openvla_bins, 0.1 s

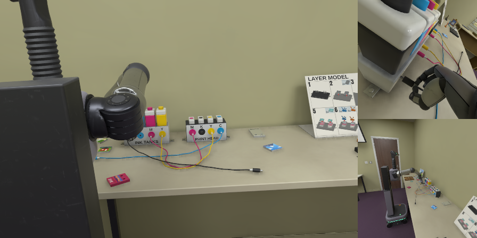R -231 100 1278, -8 83 55, 99 13 -5, 0, tips 14 31 90, 16 44 91, 6 38 52, -8 36 47. Base. Camera 490, -6 -96 -29

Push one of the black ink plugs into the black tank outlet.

128 128 128 128 128 128 0 128 128 128 128 128 128 128 128 128 128 128 128 128 128 128
